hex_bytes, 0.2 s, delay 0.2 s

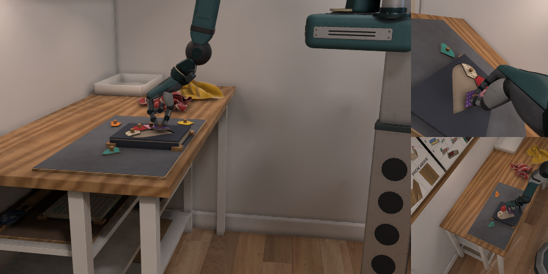R -133 344 1422, 0 100 -2, -99 1 15, 1, tips 15 35 124, 16 58 125, 7 44 69. Camera 1207, 0 26 96, 100 -1 0

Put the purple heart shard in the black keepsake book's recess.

7DC7FF818800800800FFF800800800800800800800800800
